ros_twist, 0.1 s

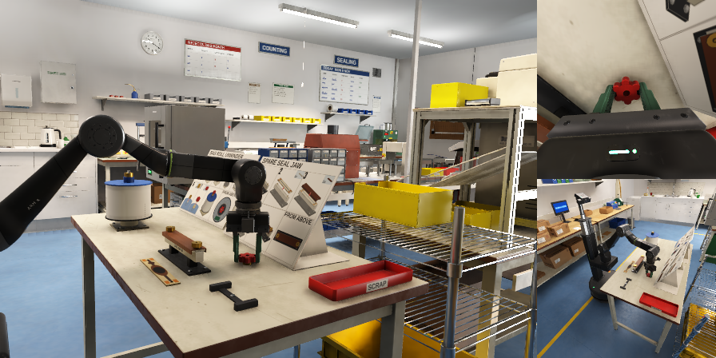R 709 -216 18, 0 0 -100, 85 -52 0, 45. Base. Camera 153 -1117 350, 56 82 -11, 83 -56 3

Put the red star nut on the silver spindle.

twist: {linear: {x: 0.000, y: 0.000, z: 0.000}, angular: {x: 0.02, y: 0.03, z: 0.00}}
gripper: {position: 0.034}
cmd_vel: {linear: {x: 0.000, y: 0.000}, angular: {z: 0.00}}
